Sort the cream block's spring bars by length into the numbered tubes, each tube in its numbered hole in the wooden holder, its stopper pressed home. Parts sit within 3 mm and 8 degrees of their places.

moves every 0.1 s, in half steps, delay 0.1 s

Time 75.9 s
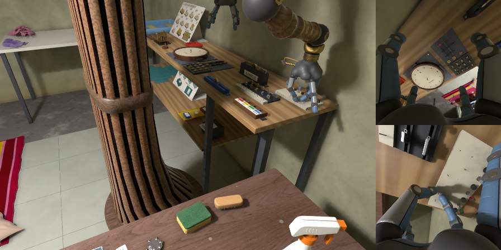C534 R629632500500600500600500504011t500485679i642500661m500515678r356500659e551525441 L555579645500600500550500413195t500610679i610500679m500390679r390500679e508514551

R496486500
R497472501r499500499
R499458506i501500499
R501448516500498500500
R509454533500496500500e537482506
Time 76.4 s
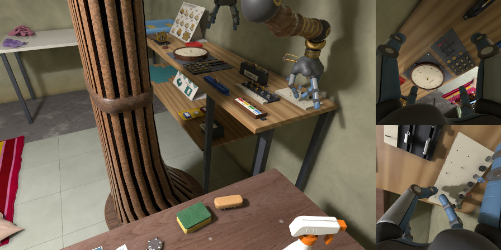C534 R629626501500600500600500504011t500484679i646500658m500515678r354500658e549525440 L555579645500600500550500413195t500610679i610500679m500390679r390500679e508514551

R516468545500494500500
R516478541
R509484528500496500500
R503490512
hold
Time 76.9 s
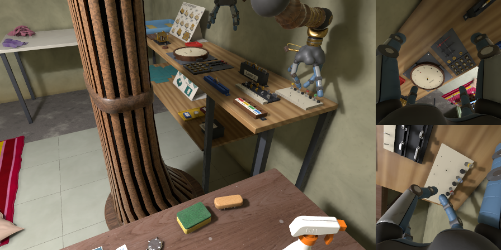C534 R633618510500600499600500508011t500484679i646500658m500515678r354500657e557522443 L555579645500600500550500413195t500610679i610500679m500390679r390500679e508514551

hold
hold
Rt500499501m500501501
Rt500486505m500514505
Rt500456510m500545510
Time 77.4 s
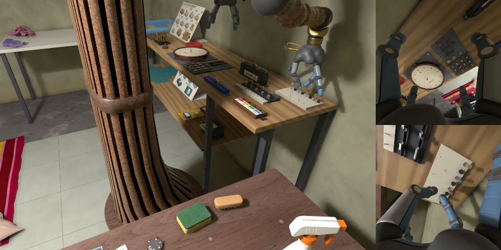C534 R633618510500600500600500509012t500484679i646500658m500515679r354500657e557521443 L555579645500600500550500413195t500610679i610500679m500390679r390500679e508514551

Rt500431505m500572505
R496498500t500428495m500577495
Rt500449490m500554490
Rm500528492
hold
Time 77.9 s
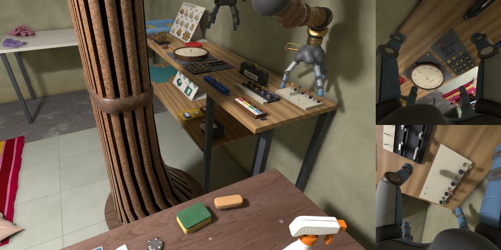C534 R633618511500600500600500509180t500399682i646500658m500599683r354500657e557521443 L555579645500600500550500413195t500610679i610500679m500390679r390500679e508514551

Rt500497499
hold
Rt500500501
R497498496t500508500m500498500
R491500487500506500500t500513500m500492500
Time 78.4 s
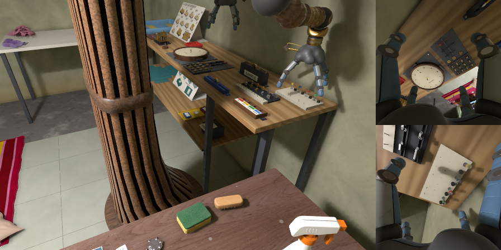C534 R633618511500600500600500509195t500389679i646500658m500609679r354500657e557521443 L555579645500600500550500413195t500610679i610500679m500390679r390500679e508514551

R487502476500510500500m500489500
R485504471500510500500t500508500m500489500
R487504472500508500500t500506500m500490500
R488504474500506500500t500505500m500490500
R487504476t500505500m500490500
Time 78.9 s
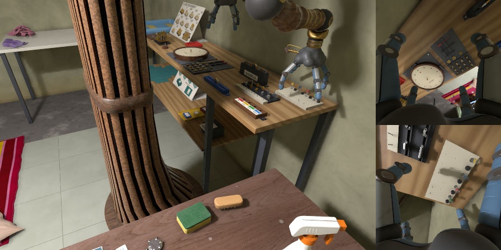C534 R631619505500600500600500502170t500406679i646500658m500595679r354500657e552524440 L555579645500600500550500413195t500610679i610500679m500390679r390500679e508514551

R488502479t500506500m500490500
R489502481t500507500m500489500
R492500489t500508500m500489500
R495498496500502500500t500507500m500489500
Rt500507500m500489500
